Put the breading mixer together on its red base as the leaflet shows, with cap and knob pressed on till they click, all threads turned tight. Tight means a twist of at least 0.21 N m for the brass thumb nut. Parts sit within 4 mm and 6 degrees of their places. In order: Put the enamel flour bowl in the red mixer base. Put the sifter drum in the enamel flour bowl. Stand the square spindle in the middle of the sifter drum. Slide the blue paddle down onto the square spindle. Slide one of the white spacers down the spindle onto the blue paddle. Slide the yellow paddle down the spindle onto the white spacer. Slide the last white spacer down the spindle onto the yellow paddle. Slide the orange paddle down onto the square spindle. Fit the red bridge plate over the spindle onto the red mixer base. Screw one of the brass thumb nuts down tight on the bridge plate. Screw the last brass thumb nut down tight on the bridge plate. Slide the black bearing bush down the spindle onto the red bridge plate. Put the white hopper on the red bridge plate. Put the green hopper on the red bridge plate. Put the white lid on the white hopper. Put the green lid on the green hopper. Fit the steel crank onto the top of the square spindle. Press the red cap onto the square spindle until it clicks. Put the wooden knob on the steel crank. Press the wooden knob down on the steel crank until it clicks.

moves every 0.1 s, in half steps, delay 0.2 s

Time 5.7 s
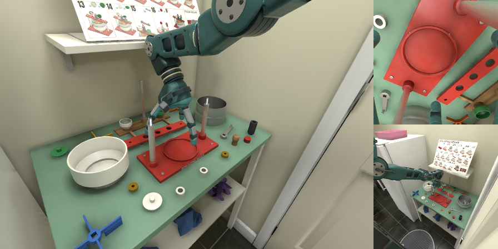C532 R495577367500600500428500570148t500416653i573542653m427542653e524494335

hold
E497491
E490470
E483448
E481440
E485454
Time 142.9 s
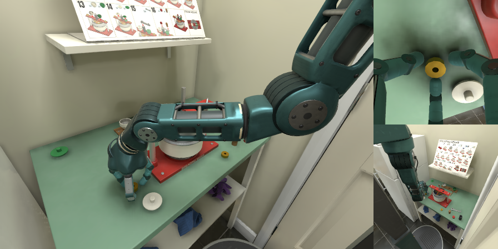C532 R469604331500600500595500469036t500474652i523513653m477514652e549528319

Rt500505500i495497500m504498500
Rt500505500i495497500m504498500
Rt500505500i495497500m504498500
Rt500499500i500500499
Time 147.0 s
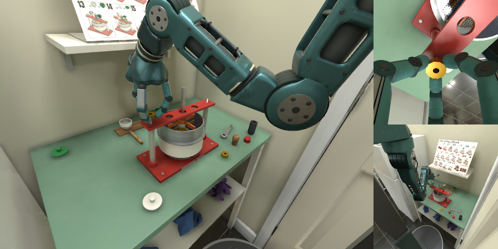C532 R479558354501600502578500438022t500482652i517510652m482510652e549528323

R500506500
hold
hold
Rt500506498i492495497m507496497
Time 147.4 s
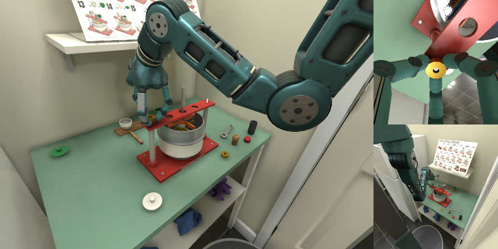C532 R479559354501600502578500438022t500482652i517510652m482510652e550528322

R501498499496500501500t500502499i498498499m502499499
Rt500499500i501500500m499500500
R499500499t500499500i501501500m499501500
R489500500t500499500i502501500m498501500
R477500500t500498500m498501500
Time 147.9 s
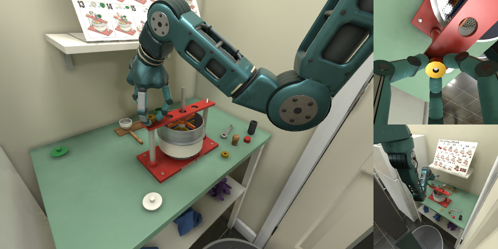C532 R479559353500600500578500438026t500480653i518511653m481511652e550528323

R475500491t500493500i505503499m495503500
R480500480i503502498
R495502474t500495500
R510502476i495497498
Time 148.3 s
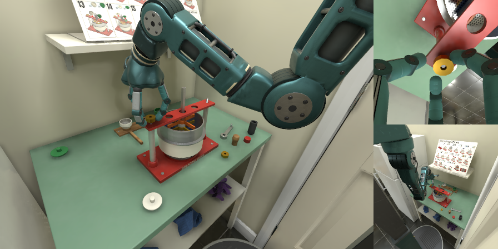C532 R475559352500600500578500438041t500474653i530517654m477513652e547527323

R521500482i492496498
R528498489i493496498m499500501
R531500500i497498500
R530500513500500500500i500500501
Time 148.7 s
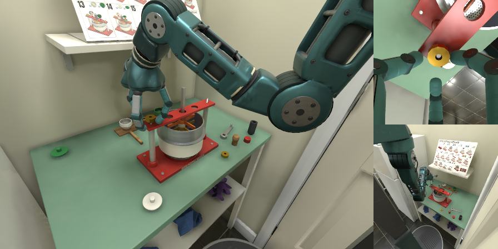C532 R479559348500600500578500438039t500472653i524514652m476514652e551528321

R527502524
R525504529t500506498
R518502530t500509498
R507500530t500510497
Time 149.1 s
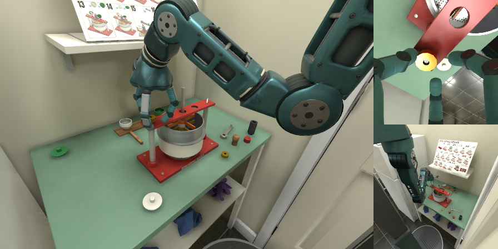C532 R483559352499600500579500438044t500465654i524514652m475514653e554529321

R493500527t500508498
R480500522t500501500
R470500515t500497501
R465498510
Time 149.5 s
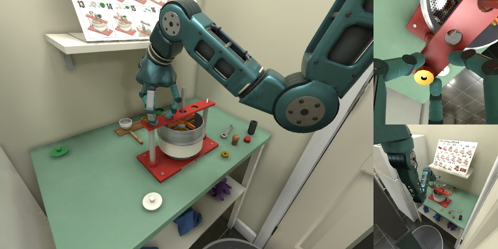C532 R483559357500600499578499438039t500475652i524514653m473516653e552528323

R465500504m507496498
R469500497m509495497
R478500486m509495497
R486500474
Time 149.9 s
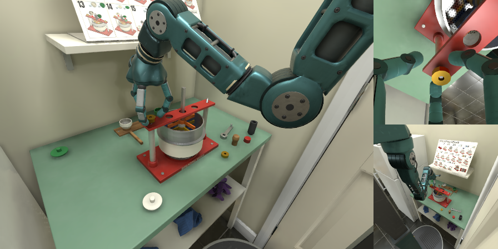C532 R476559357500600500578500438041t500472652i524514653m474515653e546527324

R495500469m499500500
R503500466m498501501
R512500466
R516500470i492495498m498501501
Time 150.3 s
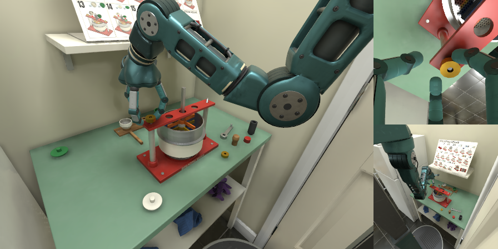C532 R475559353500600500578500438043t500472652i531518654m477513652e546527323

R520500480i491495497
R527500490i492496497
R531500503i498499499
R530502513i501501501
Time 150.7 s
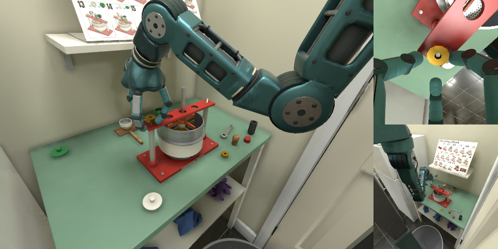C532 R479559348500600500578500438038t500472652i523513651m476514653e551528321

R527502521
R525502529t500506499i502501501
R518502530t500509498
R507502530t500510497
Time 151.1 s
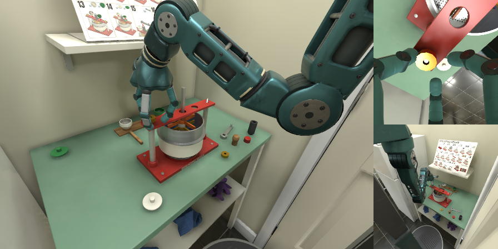C532 R483559352499600500579501438043t500465654i524514652m475514653e554529321

R491500525t500508498
R480500522t500501500
R472500517t500497501
R466498511
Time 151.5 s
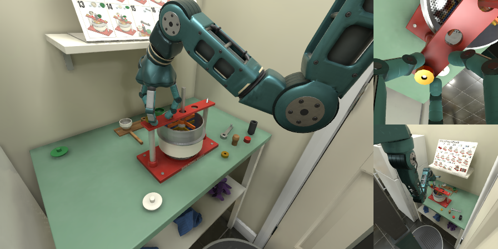C532 R482559357500600499579499438041t500475652i524514652m471517654e552528323

R465500504m507496498
R468500495m509495497
R476500484m509495497
R486500474
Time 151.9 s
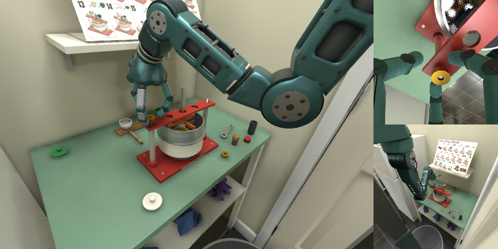C532 R476559357500600500578500438041t500472652i524514652m474515653e546527324

R496500470m500500501
R503500466m498501501
R510500465
R516500470i492496498
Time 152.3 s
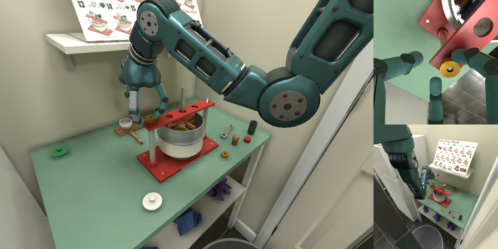C532 R475559353500600500578500438043t500472652i531518654m477513652e546527323

R520500480i491495497
R527502490i492496498
R530500505i498499499
R530500513i501501501
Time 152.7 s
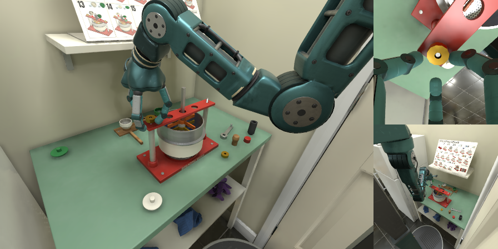C532 R479559348500600500578500438038t500472652i523513652m476514652e551528321

R527500521
R525502529t500506498i502501501
R518502530t500509497
R507502530t500510497
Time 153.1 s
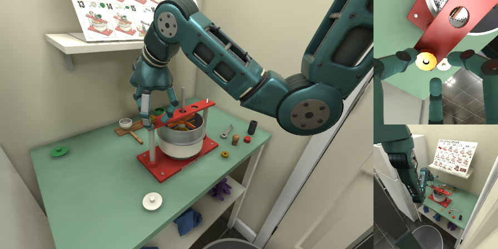C532 R483559352499600500579500438043t500465654i524514652m476514652e554529321

R491500525t500508498
R480500522t500501500
R472500517t500498501
R466498511t500497501
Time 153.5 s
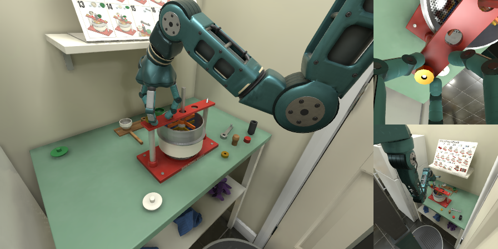C532 R483559357500600499579499438039t500475651i524514653m473515653e552528323

R465500504m506496499
R468500495m509495498
R475500486m509495498
R485500476m504497499
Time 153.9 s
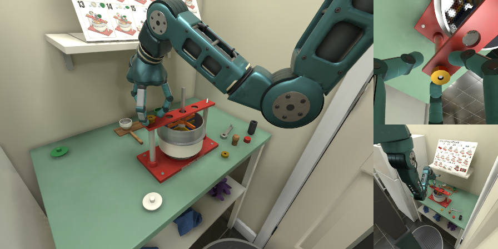C532 R475559357500600500578500438039t500473652i524514653m475514653e546527324

R496500470t500499500m499500500
R503500466
R512500466
R516500473i492496498
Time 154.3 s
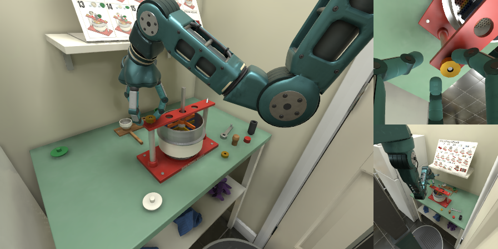C532 R475559353500600500578500438044t500472652i531518654m477514652e546527323

R518500499i491495497
R518500524i492496497
R514500526i495497498
Ri499499500
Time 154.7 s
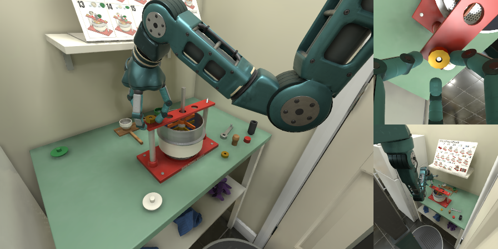C532 R478559352500600500578500438038t500472652i523513652m476514652e550528322

Ri502501501
Ri503502501
R499500499
hold
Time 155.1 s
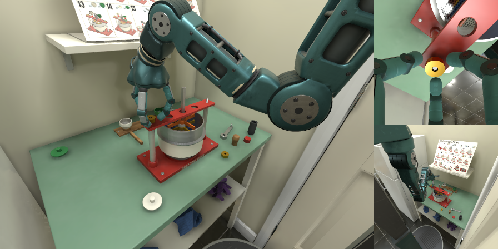C532 R479559353500600500578500438038t500472652i523513652m476514652e550528322

R493500501
R482502504
R476502498
R478502486
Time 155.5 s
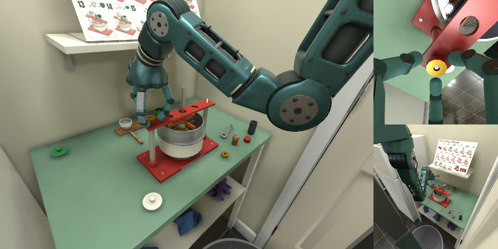C532 R477559353500600500578500438039t500472652i524514652m476514652e549528323

R490500476
R504500473
R516500476i492495498
R524500485i491495498
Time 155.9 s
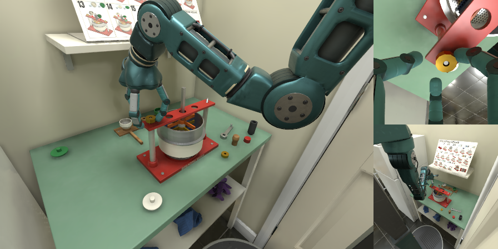C532 R476559350500600500578500438044t500472652i530518654m476514652e548527322

R530500496i493496499
R530500507i499499500
R527500516i502501500
R527502524t500504499
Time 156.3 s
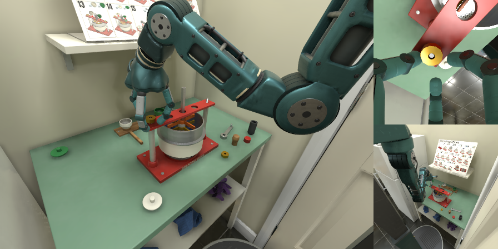C532 R480559349499600500579501438040t500468653i522513652m476514652e553528321

R521504530t500508499i502501501
R512502530t500509498
R500500528t500509498
R486500525t500504499
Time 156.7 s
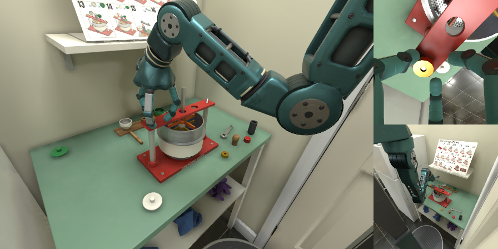C532 R484559354500600500578500438040t500471653i525514653m476514652e554528321

R476500518t500499500
R469498514t500497501
R466500508
R465500501m508495498
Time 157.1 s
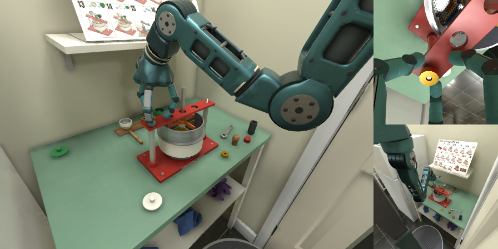C532 R480559357500600499579499438044t500473652i525514653m469518654e550528324

R472500491m509495498
R480500480m508496498
R490500470m502499500
R499500467m499501501
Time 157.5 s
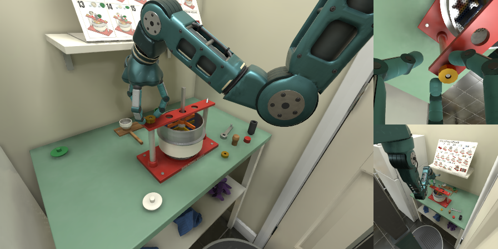C532 R474559356500600500578500438038t500472653i525514653m477513652e546527324

R507500465i497498499
R514500466i493496498m498501500
R519500473i491495497
R524500485i491495497
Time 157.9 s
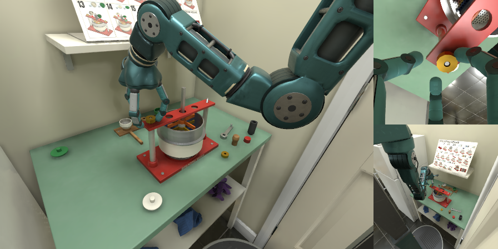C532 R476559350500600500578500438043t500472653i530518654m476514653e548527322

R528502497i494497498
R531500509i499500500
R527500519i502501501
R527502527
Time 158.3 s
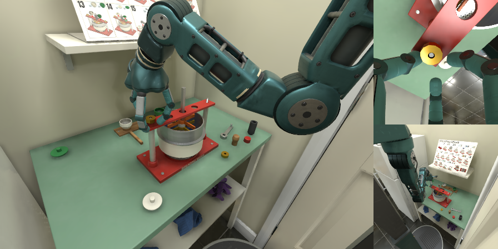C532 R480559348499600500579501438040t500468654i522513651m476514652e553528321

R521502530t500508498
R512502530t500509497
R498500527t500509497
R484500524t500503499
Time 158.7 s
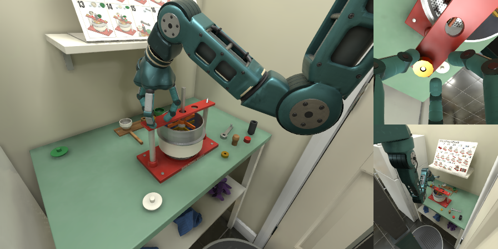C532 R484559354500600500578500438039t500471653i524514652m476514652e554528321

R476500518t500499501
R469500514t500497501
R466500508m505497499
R466500500m508495498
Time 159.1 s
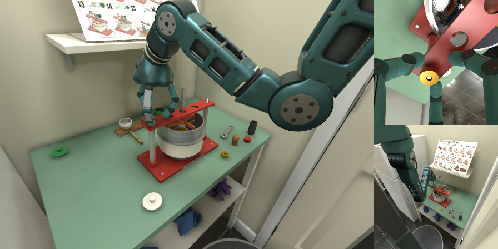C532 R480559357500600499579500438043t500473652i524514652m469518654e550528324

R472500491m509495498
R480500480m507496498
R492500472m501499500
R499498467m499501500
